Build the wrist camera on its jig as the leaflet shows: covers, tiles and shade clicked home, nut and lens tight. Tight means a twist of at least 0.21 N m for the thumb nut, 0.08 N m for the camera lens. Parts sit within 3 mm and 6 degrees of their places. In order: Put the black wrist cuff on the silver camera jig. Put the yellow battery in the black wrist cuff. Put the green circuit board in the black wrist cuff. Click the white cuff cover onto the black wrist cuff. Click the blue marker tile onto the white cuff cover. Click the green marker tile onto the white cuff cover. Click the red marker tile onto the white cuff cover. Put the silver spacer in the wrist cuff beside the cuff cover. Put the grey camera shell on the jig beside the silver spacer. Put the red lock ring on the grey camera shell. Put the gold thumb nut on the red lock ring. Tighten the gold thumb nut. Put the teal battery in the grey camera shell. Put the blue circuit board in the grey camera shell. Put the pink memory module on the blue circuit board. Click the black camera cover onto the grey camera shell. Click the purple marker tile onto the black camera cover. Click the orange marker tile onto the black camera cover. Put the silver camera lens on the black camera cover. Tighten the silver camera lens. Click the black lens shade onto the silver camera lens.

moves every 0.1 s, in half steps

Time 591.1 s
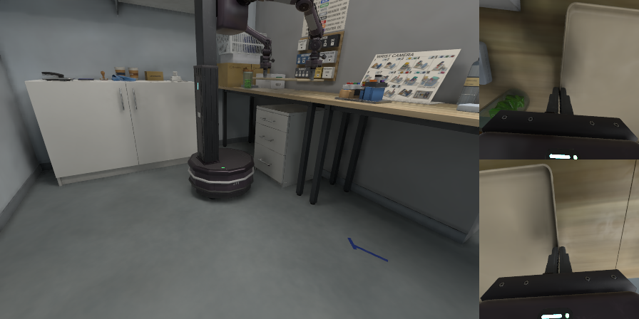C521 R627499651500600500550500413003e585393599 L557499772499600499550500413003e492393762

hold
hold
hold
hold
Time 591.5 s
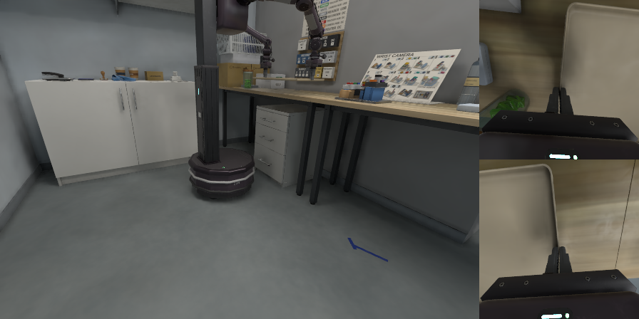C521 R627498651500600500550500413003e585393600 L557498772500600499550500413003e492393762

hold
hold
hold
hold
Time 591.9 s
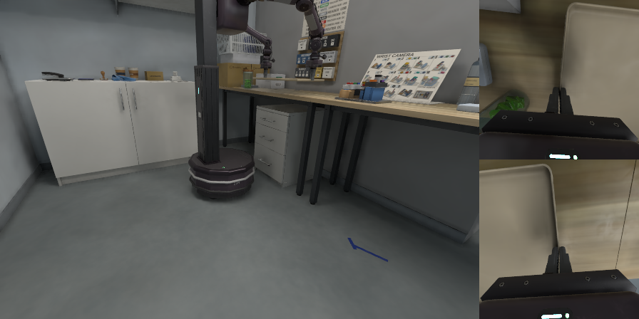C521 R627499651500600500550500413003e585394600 L558499772499600499550500413003e493393762

R495508497 L495508497
R497524497 L497524497
R498538499 L497538497
R498544499 L498544499
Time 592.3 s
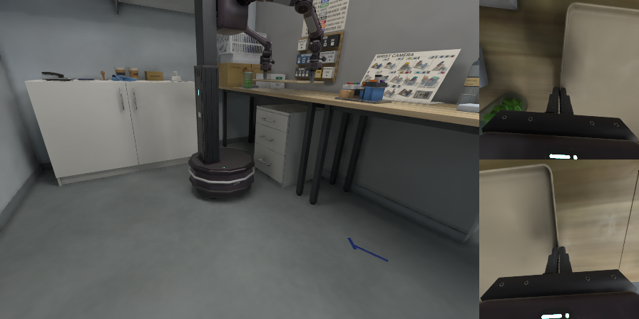C521 R627504651500600500550500413003e585397602 L558504772500600499550500413003e494396761

R498548499 L497548497
R496548499 L495546497
R496542499 L497542497
R497534497 L497534497
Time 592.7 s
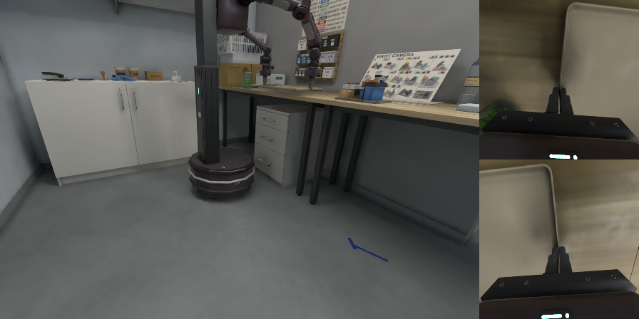C521 R627515651500600500549500413003e583403606 L557515772499600499550500413003e497403757

R498526499 L497526497
R496518499 L497518497
R498510499 L498510499
R498504499 L498504499
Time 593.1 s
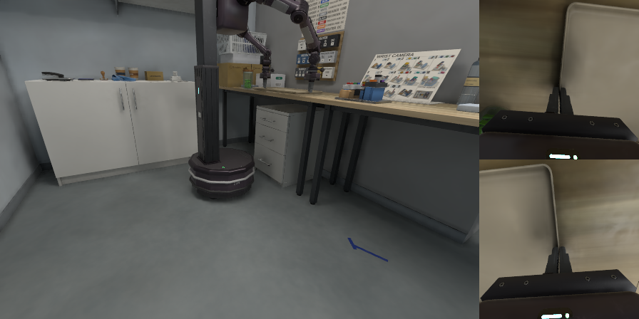C521 R627520651500600500550500413003e582407609 L558520772500600499550500413003e499406754

R496504499 L495502497
R496502499 L495502497
hold
hold
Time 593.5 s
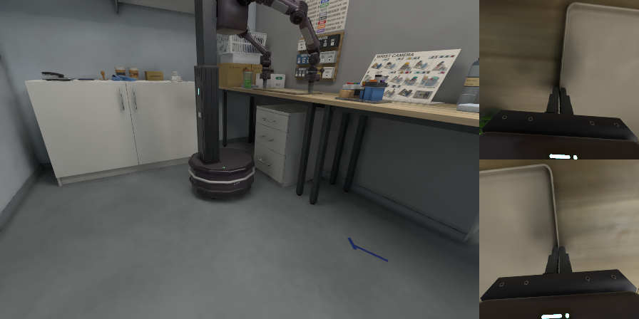C521 R627521651500600500550500413003e581407610 L557521772499600499550500413003e499407754

R498500499500500500529 L497498497500500500529
hold
hold
hold
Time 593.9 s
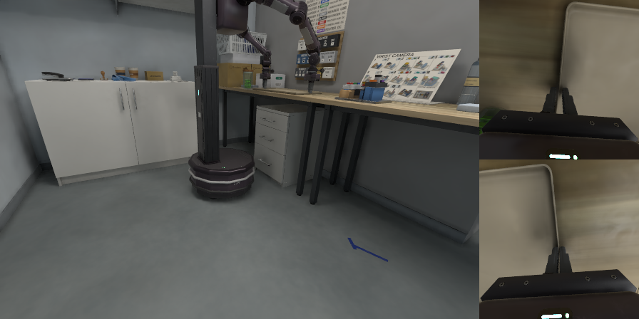C521 R627521651500600500550500413003e581408610 L558521772499600499550500413019e500407753

hold
hold
hold
hold
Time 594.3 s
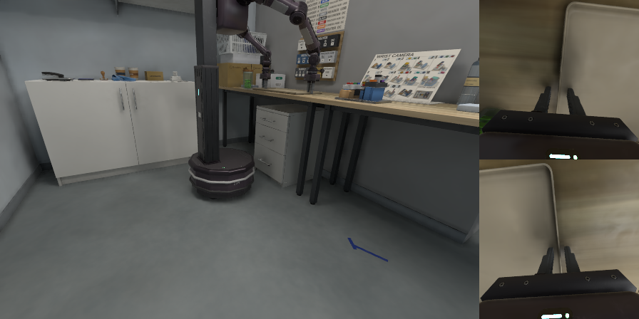C521 R627522651500600500550500413028e581408610 L558521772499600499550500413032e500407753

R497496497
hold
R497494497 L496494499
R496482499 L498484499
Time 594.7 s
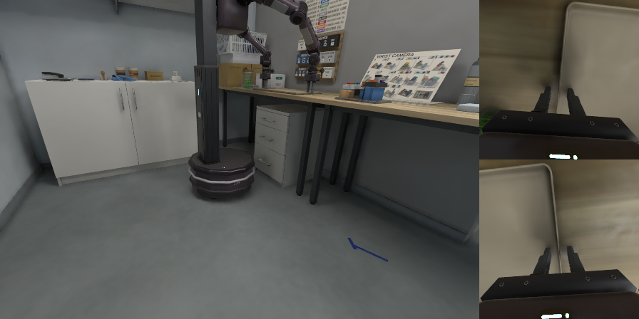C521 R627521651500600500550500413032e581408610 L557521772499600499550500413032e499407754

R496466499 L498468499
R497446497 L497446497
R497430497500500500518 L496428499500500500518
R497416497 L498414499
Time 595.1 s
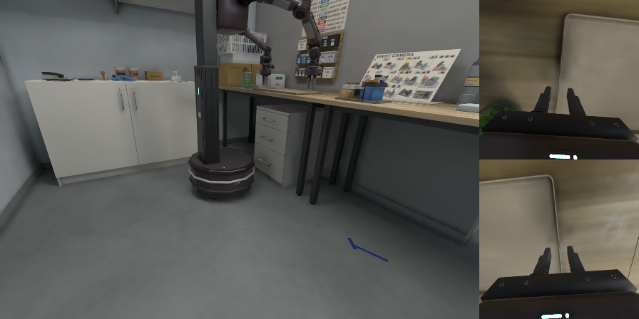C521 R627511651500600500550500413032e584401604 L558510772500600499550500413032e496400759

R495408497500500500538 L496408499500500500538
R493404496 L493406496
R488408493 L488408493
R479412489 L481412488
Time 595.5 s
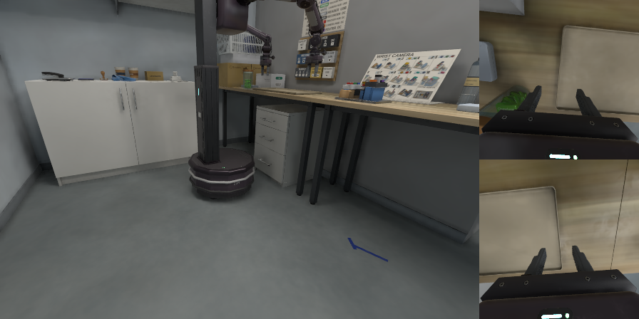C521 R626490650501600500549500413059e586390595 L556490771500600500550500413070e489389765

R469420483 L471420485
R461434477e497460464 L459434477e461464518
R454450473e493456465 L452448475e461464516
R457468476e493472471 L457468476e473470509
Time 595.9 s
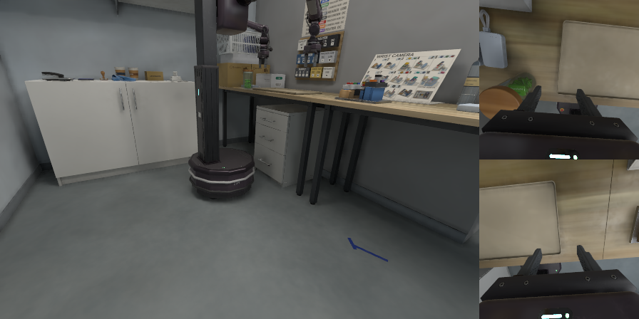C521 R618476646501600500550500413070e584380585 L549476767500600500550500413070e479381769

R466484482 L466484482e483480504
R481496488 L481494488e492494502
hold
hold
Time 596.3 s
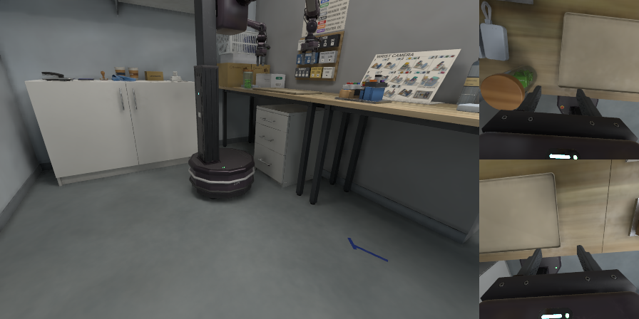C521 R614474644500600500549500413070e583379581 L544473765500600499550500413070e475378770

R498498500
L498498499
hold
R497498497
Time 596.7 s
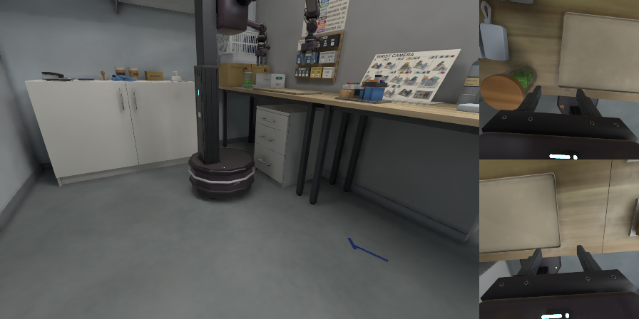C521 R614474644500600500550500413070e583379581 L544473765499600499550500413070e475378770

R495498497 L496498499
hold
R498498499
L498498499
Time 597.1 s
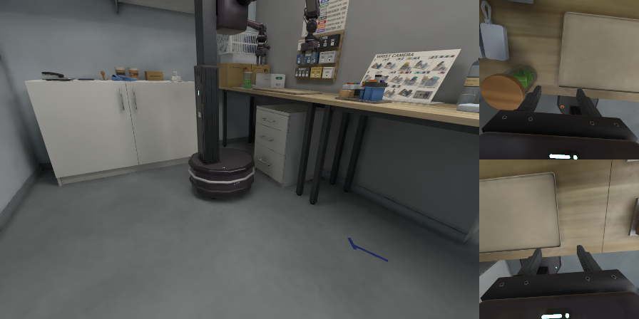C521 R613474644500600500550500413070e583379581 L544473765499600499550500413070e475378770

hold
hold
hold
hold
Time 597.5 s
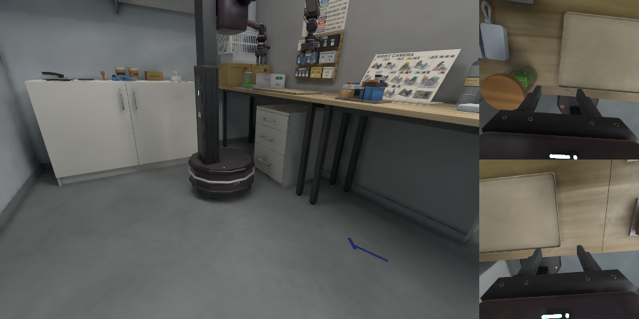C521 R613474644500600500550500413070e583379581 L544473765499600499550500413070e475378770

hold
hold
hold
hold
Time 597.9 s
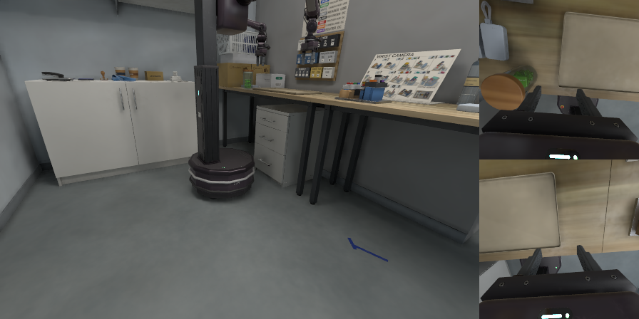C521 R613474644500600500550500413070e583379581 L544473765499600499550500413070e475378770

done
